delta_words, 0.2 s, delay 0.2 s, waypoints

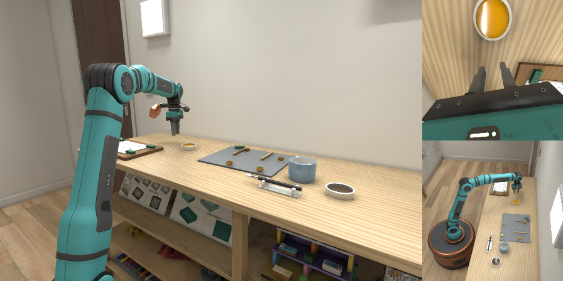R -200 259 1284, -1 100 0, -35 0 -94, 32. Base. Camera 1180, 0 23 97, 100 2 0

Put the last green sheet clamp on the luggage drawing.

R right 114 near 30 ccw 6 B500500500
